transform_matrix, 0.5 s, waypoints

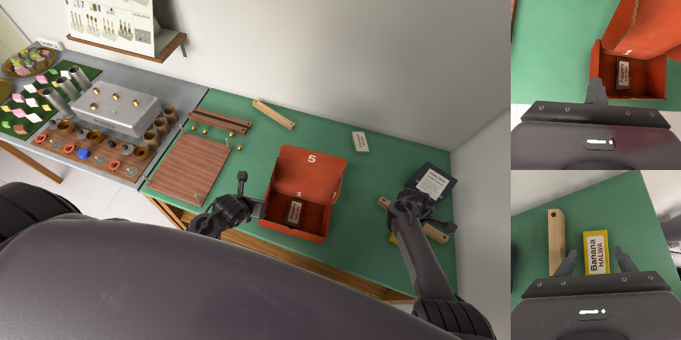R 488 -402 51, -12 -49 -87, -97 26 0, 72. L 394 122 130, 54 -16 -83, 3 -98 22, 0. Base. Camera 117 23 840, 47 18 -86, 36 -93 0
right matrix: -0.223 -0.967 -0.125 0.488 -0.836 0.255 -0.486 -0.402 0.502 -0.004 -0.865 0.051; gripper: 0.072
left matrix: 0.841 0.032 0.540 0.394 0.143 -0.976 -0.165 0.122 0.522 0.216 -0.825 0.130; gripper: 0.000
base: 0.000 0.000 0.000

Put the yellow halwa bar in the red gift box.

right matrix: -0.228 -0.965 -0.133 0.488 -0.836 0.264 -0.482 -0.401 0.500 0.001 -0.866 0.018; gripper: 0.069
left matrix: 0.841 0.032 0.541 0.393 0.143 -0.976 -0.165 0.122 0.522 0.217 -0.825 0.130
